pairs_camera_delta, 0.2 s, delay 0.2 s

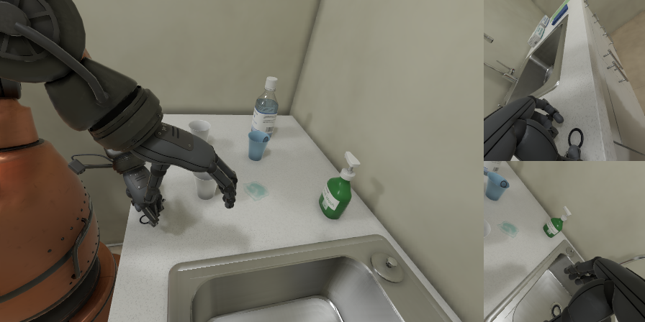R -71 43 303, -12 78 61, 97 -4 25, 81, tips 13 -10 103, 18 89 104, 3 90 105, -11 90 102. L -214 126 504, -11 80 59, -74 -47 49, 23, tips 14 -15 90, 14 -65 92, 5 -37 62, -8 -34 55. Camera 443, 12 -78 -61

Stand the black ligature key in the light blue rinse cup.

R: position x=+0 y=+0 z=+0 | L: position x=-2 y=+10 z=+8 grip=+1 thumb thumb_x=+0 thumb_y=+0 thumb_z=+0 index index_x=+0 index_y=+0 index_z=+0 middle middle_x=+0 middle_y=+0 middle_z=+0 ring ring_x=+0 ring_y=+0 ring_z=+0
